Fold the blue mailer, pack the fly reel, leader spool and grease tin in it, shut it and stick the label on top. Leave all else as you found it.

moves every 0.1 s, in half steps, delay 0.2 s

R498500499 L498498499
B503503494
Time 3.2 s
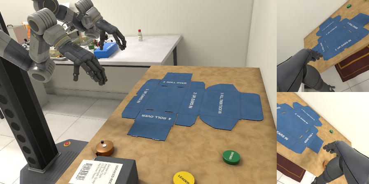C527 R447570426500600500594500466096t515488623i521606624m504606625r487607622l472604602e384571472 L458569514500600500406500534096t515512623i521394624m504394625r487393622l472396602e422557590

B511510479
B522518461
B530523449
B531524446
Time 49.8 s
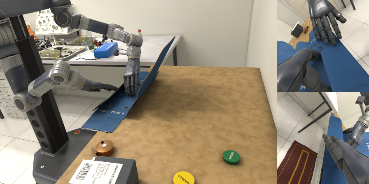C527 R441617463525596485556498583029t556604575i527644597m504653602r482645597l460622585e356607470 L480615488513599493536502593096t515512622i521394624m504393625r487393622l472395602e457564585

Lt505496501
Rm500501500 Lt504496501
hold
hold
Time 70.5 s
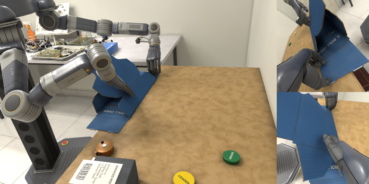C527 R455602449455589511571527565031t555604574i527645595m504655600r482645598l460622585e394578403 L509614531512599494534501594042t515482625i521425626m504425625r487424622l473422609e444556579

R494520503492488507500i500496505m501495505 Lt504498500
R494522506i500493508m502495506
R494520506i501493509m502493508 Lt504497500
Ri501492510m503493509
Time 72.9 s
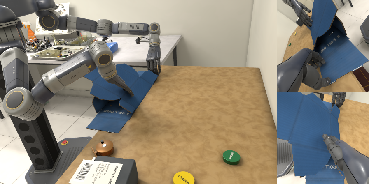C527 R456603448458591499564531571029t556604574i527642598m504654601r482645598l460622585e396576403 L509614531512599494534502594042t515481625i521425626m504425625r487424622l473422609e444555579

Lt505498500
Ri498495505m502491510
Ri498496505m501491510 Lt505499500
hold
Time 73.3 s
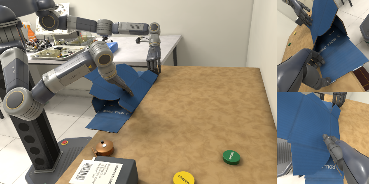C527 R455603448458591498563531571028t556604574i527641599m506653602r482645598l460622585e396576403 L509614531512599495534501594041t515481625i521425625m504425625r487424622l473422609e444555579

Rm501490510
Ri498496504m501489510
Rm500489510 Li500500501
Rm500491509
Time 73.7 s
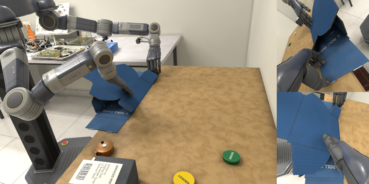C527 R455603448458591498563531571029t556604574i527642599m506654602r482645598l460622585e396576403 L509614531512599494534501594041t515481624i521425625m504425625r487424622l473422609e444555579

Ri498497502 Lt504499501
Ri498498502
Ri498498502
Ri498498502
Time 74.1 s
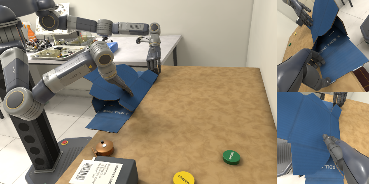C527 R455603448457590498563531571029t556604574i527642599m505654602r482645598l460622585e396576403 L509614531512599493534502594041t515481624i521425626m504425625r487424622l473422609e444555579

hold
Rm500490510 Li500499500
Ri499499502 Lt504499501
hold
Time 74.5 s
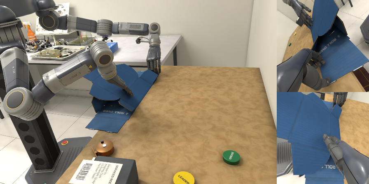C527 R455603448457590498563531571029t556604574i526642598m505654601r482645598l460622585e396576403 L509614531512599494534502594041t515481624i521426626m504425625r487424622l473422609e444555579

Li500499500
hold
Ri499499501
hold
Rm500489510
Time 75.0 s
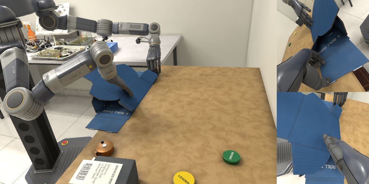C527 R455603448457590498563532571029t556604574i526643598m505654601r482645598l460622585e396576403 L509614531512599494534501594041t515481624i521425625m504425625r487424622l473422609e444555579

Ri499499500 Li500498500
Rm500489511 Lt504500501
Rm500488512
Ri500499501
Ri500498502m500488512
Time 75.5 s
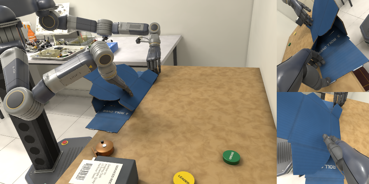C527 R455603448457590497563532571029t556604574i526642597m505654601r482645598l460622585e396576403 L509614531512599494534501594041t515481624i521425625m504425625r487424622l473422609e444555579

Lt503500501
Li500499501
Lt503501501
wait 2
Ri500499502 Li500498500
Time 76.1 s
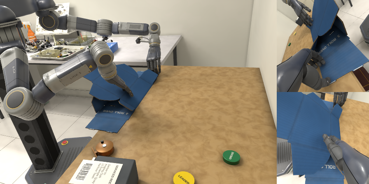C527 R455603448457590497563532571029t556604574i526642598m505653601r482645598l460622585e396576403 L509614531512599494534501594041t515481624i521425625m504425625r487424622l473422609e444555579

hold
Rm499488512
Ri500501500
hold
Ri500501499
Ri500498502
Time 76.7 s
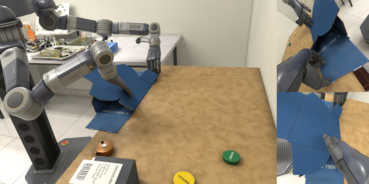C527 R455603448457590497563532571029t556604574i527642598m505654602r482645598l460622585e396576403 L509614531512599494534501594041t515481624i521425625m504425625r487424622l473422609e444555579

hold
Ri500499500m499488513 Li500498500
Ri500501498
Rm499488512
Ri500501499m499488512 Lt503502501
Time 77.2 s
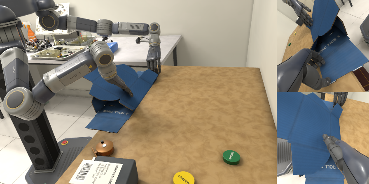C527 R455603448457590497563532571029t556604574i527643598m505654602r482645598l460622585e396576403 L509614531512599494534501594041t515481624i521425625m504425625r487424622l473422609e444555579

Rm499489511
Ri500500501
Li501498501
hold
Ri500500499
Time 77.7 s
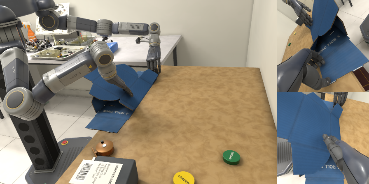C527 R455603448457590497563532571030t556604574i527644596m505654602r482645598l460622585e396576403 L509614531512599494534501594041t515481624i521425625m504425625r487424622l473422609e444555579

R498506503505508507500i500499500e497500498
R502496508523534508500m499489511 Lt502502500i500497500
R502484505543546501500m499489510
R495472493561540486500
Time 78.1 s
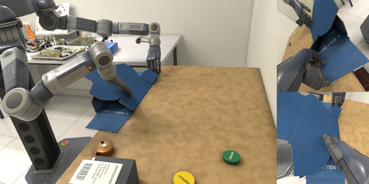C527 R455603449457590504566529569028t556604574i527643597m505652605r482645598l460622585e395576403 L509614531512599494534502594042t515481625i521425626m504425625r487424622l473422609e444555579

R503464479561526477500m499497502
R535460467546512480500m500499500
R565466463529502484500m501507493e532480488
R579480462516498484500m501509491e549468482 Lt502501502i501496501
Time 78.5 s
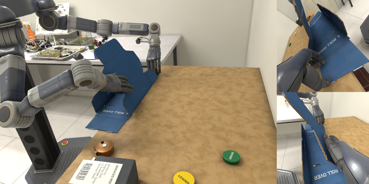C527 R456596448473582550583494555023t556604574i527643597m503642613r482645598l460622585e381588409 L509614531512599494534502594042t515482624i521425625m504425625r487424622l473422609e444556579

R581494463508498482500m501509491e550470489
R576506467505498480500e547476494
R569514472502500480500m500503498 Lt502501501
R558522475498500483500
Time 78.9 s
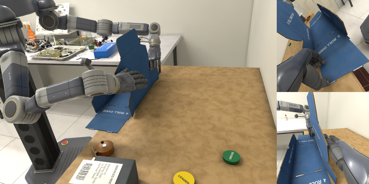C527 R473592440482579559581477555028t556604574i527643597m504652603r482645598l460622585e390583407 L509614531512599494534502594042t515481624i521425625m504425625r487424622l473422609e444555579

R551524478495500484500
R546526480493502484500
R542528482491502483500 Li500497501
R539530483491500483500
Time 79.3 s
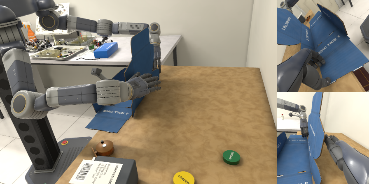C527 R485596434492581558577467555029t556604574i527643597m504654602r482645598l460622585e399579407 L509614531512599494534501594042t515481624i521425626m504425625r487424622l473422609e444555579

R536530486492500486500
R531530485492502486500 Li500497500
R528532486490502485500
R527532488490502485500
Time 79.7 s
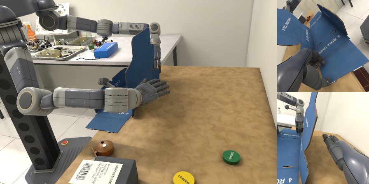C527 R493602430501584554573463557029t556604574i527643597m504654602r482645598l460622585e404578408 L509614531512599494534502594042t515481624i521425626m504425625r487424622l473422609e444555579

R522526489493502489500
R512514495496500495500
hold
hold
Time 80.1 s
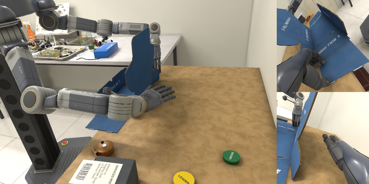C527 R499609427511587548570459558029t556604574i527643597m504654602r482645598l460622585e406578410 L509614531512599494534501594042t515481624i521425625m504425625r487424622l473422609e444555579

hold
Lt501501500i500498500
R502502504
R503502506
Lt501501501
hold
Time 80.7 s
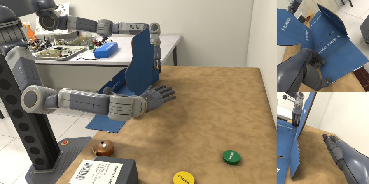C527 R499609427511587548570459559029t556604574i527643597m504654602r482645598l460622585e406577410 L509614531512599494534502594042t515482624i521425625m504425625r487424622l473422609e444555579

hold
R482496458e490486481 L495516504t502509501i500489500m500492500r500492500l500492500
R464488418 L495496504t502514501i500485500m500490500r500490500
R450482401 L495474504t502516501i500485500
R441478409 L493450505t501513500i500497500l500498500e501480519
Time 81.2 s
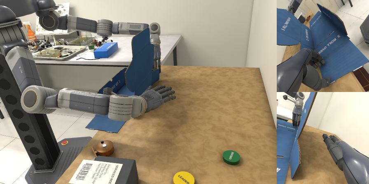C527 R498609424510587548570459559029t556604574i527643597m504654602r482645598l460622585e406577409 L509614531511599494534502594044t515482624i521423625m504423625r487423622l472420609e444555579

R435476420 L486442508t499501499i500503500l500498500e499478527
R434476433497500501500 L482448515t498496499i500505500l500498500e497484530
R429478455494500506500 L480454514
R418476474489500512500 L480454512499498502500
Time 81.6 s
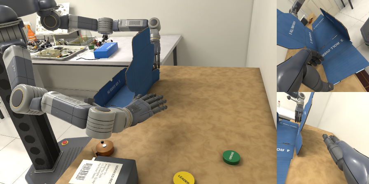C527 R488605406511587548570459559029t556604574i527643597m504654602r482645598l460622585e400572402 L508608531511599493534503594070t517497625i521410625m504415625r487414622l472414609e443553584

R395474491485500514500e414522486 L478456506500488500500
R374472503484500516500e400528494 L473458499500478500500
R372472515484500516500e405530506 L468462487500470500500
R381474524484500516500e417524513 L467466477500468500500
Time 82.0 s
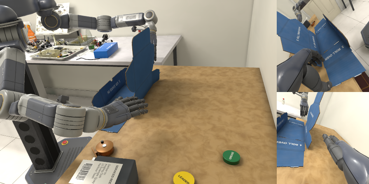C527 R468600396505591541573468561029t556604574i527643597m504654602r482645598l460622585e386574398 L504596534511599493530503595063t515493624i521414625m504415625r487414622l472412609e441551592

R405476538482498520500e439514511 L468472468500468500500
R428476554478494522500e462506506 L469478466499472502500
R452476576476492523500e479498500 L480488479499482502500
R468476597474492522500e487480486 L492496493
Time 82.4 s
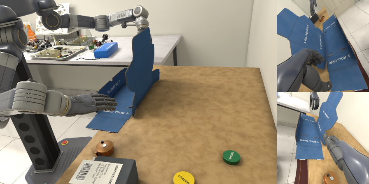C527 R442594400494596529576486564029t556604574i527643597m504654602r482645598l460622585e367580400 L497588529512599497508502600063t515493624i521414625m504415625r487414622l472412609e436552601

R482476609475492520500e498456467
R491480610480492519500e514442460
R495488570489494512500e516458472
R497496526e508484491
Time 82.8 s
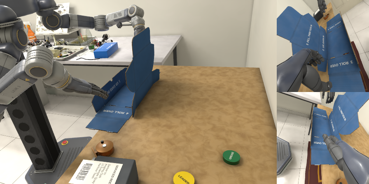C527 R434589419477597508572511568029t556604574i527643597m504654602r482645598l460622585e364576397 L495587526512599497500503600063t515492624i521414625m504415625r487414622l472412609e435552603

hold
hold
hold
hold
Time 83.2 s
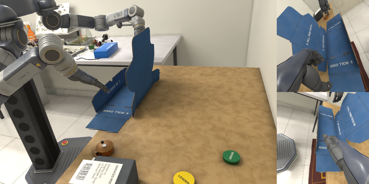C527 R433588428471596502569519569029t556604574i527643597m504654602r482645598l460622585e365570394 L495587526512599497500503600063t515492624i521414625m504415625r487414622l472412609e435551603

hold
R497498501
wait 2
R499498502
hold
B499502496
B497506484
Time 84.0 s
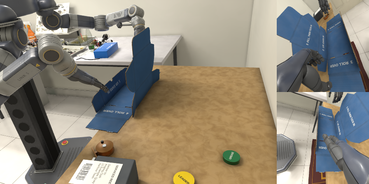C527 R433588428471596503570518569029t556604574i527643597m504654602r482645598l460622585e365570394 L495587526512599497500503600063t515492624i521414625m504415625r487414622l472412609e435551603

B493511467
B490516451
B488521441
B487523435
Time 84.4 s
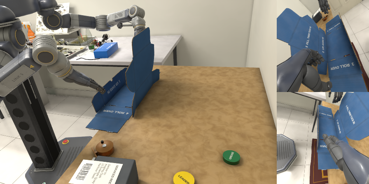C527 R428588426471596505573519566029t556604574i527643597m504654602r482645598l460622585e358570396 L495587521511599497505503600063t515492624i521414625m504415625r487414622l472412609e438551601

B487523434
B488521439
B490518448
B493513461
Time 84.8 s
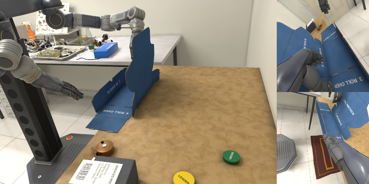C527 R405587423473596510584518551029t556604574i527643597m504654602r482645598l460622585e331570406 L488587504511599494524503597063t515492624i521414625m504415625r487414622l472412609e449551593

B496508478
hold
hold
hold
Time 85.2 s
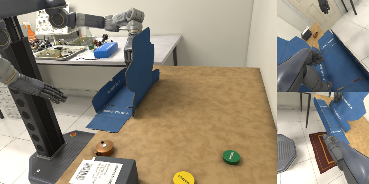C527 R391587424475596513590518540029t556604574i527643597m504654602r482645598l460622585e316570416 L483587494510599493535503593063t515492624i521414625m504415625r487414622l472412609e455551586

hold
hold
hold
hold
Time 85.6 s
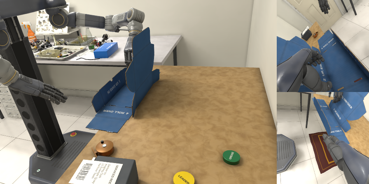C527 R392588423474596513590518541029t556604574i527643597m504654602r482645598l460622585e316570416 L484587494510599493535503594063t515492624i521414625m504415625r487414622l472412609e455551587

hold
R511500534499500502500 L495510484
R522500563498498503500 L491522467
R527504575495498504500 L491532463
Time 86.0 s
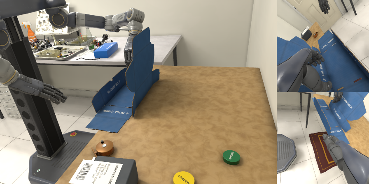C527 R392588424474596513590519540029t556604574i527643597m504654602r482645598l460622585e316570416 L484587494510599493535503594063t515492624i521414625m504415625r487414622l472412609e455551587

R528506573495498504500 L494538469
R526510568496496502500e537498487 L497542480498498499500
R524512559498498503500 L500542491
R519514548497498505500 L501546498
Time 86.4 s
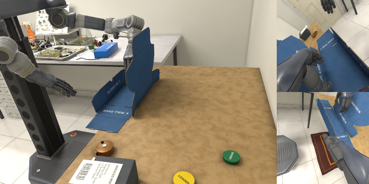C527 R398589440471595510588523542029t556604574i527643597m504654602r482645598l460622585e323571414 L482595486510599493535503594063t515492624i521414625m504415625r487414622l472412609e455554581

R516518537495498504500 L502548501e494518494
R511522522496498502500 L502548501e494518494
R508526509499498502500 L500546500e494518494
R509534500501498498500 L499540502
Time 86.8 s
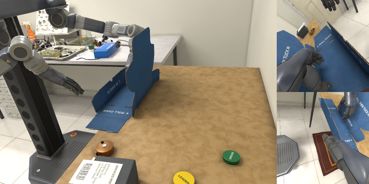C527 R402593449467594506586527542029t556604574i527643597m504654602r482645598l460622585e330571412 L483605485510599493534503594063t515492624i521414625m504415625r487414622l472412609e453559580

R508544493502500497500 L499534502
R508552486502500497500 L499536502
R508550486502500497500 L497536501
R505532491 L498532503
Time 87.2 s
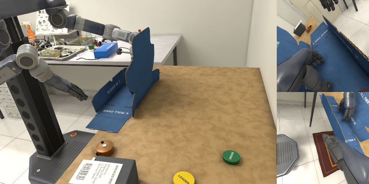C527 R404601448468594507586526543029t556604574i527643597m504654602r482645598l460622585e330575414 L483614485510599493534503594063t515493624i521414625m504415625r487414622l472412609e452563579

Lt501497501
hold
Lt502496501
hold
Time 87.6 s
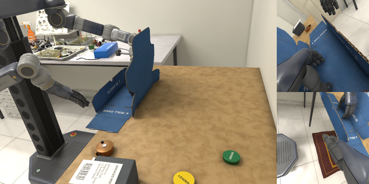C527 R405607446469595508587525543029t556604574i527643597m504654602r482645598l460622585e328578417 L483615485512599494534502594065t513494623i521414625m504415625r487414622l472412609e451564578

Lt503495501
R503500499 Lt503495502
R505500498 Lt503494502
hold
Lt503494501
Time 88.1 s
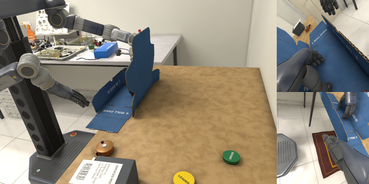C527 R405607446469595508587525543029t556604574i527643597m504654602r482645598l460622585e328578417 L483614485512599494534502594065t514494624i521414625m504415625r487414622l472412609e452563578

Lt502496500i500502500m500501500
Lt501492500i500504500m500502500
R515502494504502500500 Lt501488499i500507500m500503500
R538508485509504500500e524496490 Lt501488500
R555510483519510504500e537496491 Lt501490500i500505500
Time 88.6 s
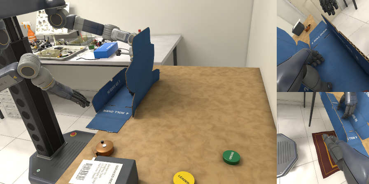C527 R405607446469595508587525543029t556604574i527643597m504654602r482645598l460622585e329578417 L483614484512599495534501594064t514494624i521415625m504416625r487414622l472412609e452563577

R557504489530522508500e539504497 Lt501492500i500503500m500499500
R558492499538532514500 Lt501494500i500502500m500498500
R558480507541536521500 Lt501495500i500501500
R557474516539530524500m500498502
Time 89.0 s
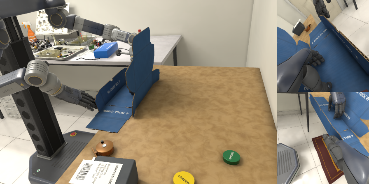C527 R416608444467590528591521537029t556604574i527643597m504654602r483644598l460622585e335578416 L483615485512599494534502594062t514494624i521416625m504417625r487414622l472412609e452563578

R555476520530518524500 Lt501496501i500500501
R548480520520500518500i500501500m500500499 Lm500499500
R541488521510486510500m500503495 Lt501496501
R532496525505476503500i503503497m500503496 Lt501496501i500499500
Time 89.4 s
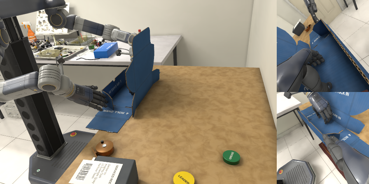C527 R427602448460573556592530527026t556604574i525641599m505650606r482645598l460622585e348577414 L483615485511599494534502594063t514494624i521416625m504416625r487414622l472412609e452564578

R520502530502468497500i503500499
R507506532501470494500i503500499e532490504 Lt501497501i500498500
R495510534500476491500i503501498
R488510530500482491500
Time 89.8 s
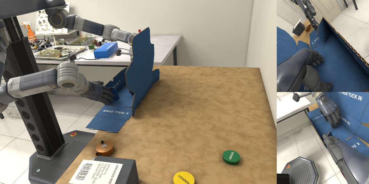C527 R433601452450570551585530542029t556604574i526643598m504653602r482645598l460622585e361573414 L483614484511599494534502594064t514494624i521417625m504415625r487414622l472412609e452563578

R487510523502486492500i501500500
R493508512501492494500i501501499
hold
R506500494502504501500i500500501
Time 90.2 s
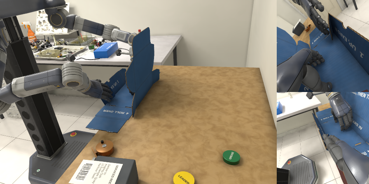C527 R430603459448573544580524555029t556604574i528644596m504653602r482645598l460622585e362574415 L483614485511599494534502594063t514494624i521416625m504415625r487414622l472412609e452563578

R513494477504512505500i500500501
R513494461511522504500i500499502
R503500454520530497500
R492510445525534489500i499499501
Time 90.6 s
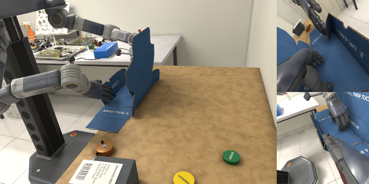C527 R432602456450571549583523551030t556604574i528645595m504653602r482645598l460622585e362575416 L483614485511599494534502594063t514494624i521416625m504415625r487414622l472412609e452563578

R486520435524534477500e428544521
R490526432518530469500i499500500
R499530433509530468500i499500500
R515534437499528469500 Lt501497500
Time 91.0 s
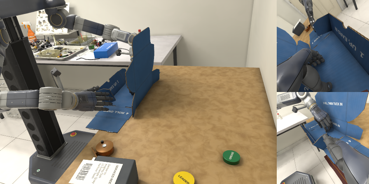C527 R431605444473565571595505532029t556604574i527642599m504653602r482645598l460622585e350582419 L483614485511599494534502594063t514494624i521416625m504415625r487414622l472412609e452563578

R533538438486524472500
R551538446478518474500i500500499 Li500499500
R562538459471508474500e525496496
R568536469467502477500i501500500e534490492
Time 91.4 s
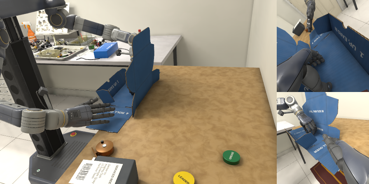C527 R436613430503571570598483513028t556604574i526641600m504653602r482645598l460622585e343588425 L483614485511599494534502594064t514494624i521416625m504415625r487414622l472412609e452563578

R572534474465498476500i501504495e542490494
R576532479468498480500e548490497
R578528484470500483500e552488497
R562520492479500488500
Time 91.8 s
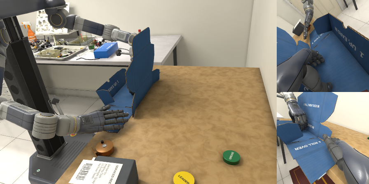C527 R452621422518583552593469518028t556604574i527640601m504653602r482645598l460622585e350587424 L483615485511599494534502594064t514494624i521416625m504415625r487414622l472412609e452563578

R531510499i500499500
hold
Ri500503496
hold
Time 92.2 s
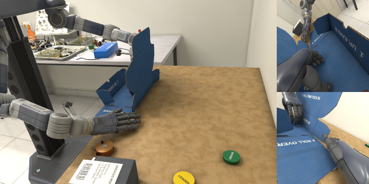C527 R462625420523588542591465522028t556604574i526640601m504653602r482645598l460622585e359585423 L483615485511599494534502594064t514494624i521416625m504415625r487414622l472412609e452563578

hold
hold
hold
R500502500
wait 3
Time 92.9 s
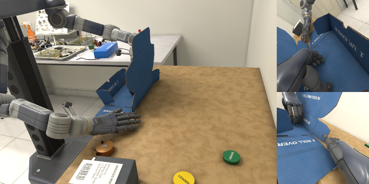C527 R462625420523588542591465522028t556604574i526640601m504653602r482645598l460622585e359585423 L483615485511599494534502594064t514494624i521416625m504415625r487414622l472412609e452563578

R519504520497498498500
R530506536493496496500
R500506537495490497500
R457502531498482499500i504503496
R441500531504480505500i504503496
